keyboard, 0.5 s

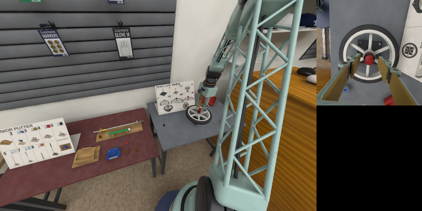R 384 646 707, 0 100 0, -25 0 97, 58. Camera 798, 0 66 75, 100 0 0

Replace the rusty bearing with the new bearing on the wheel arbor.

> x58
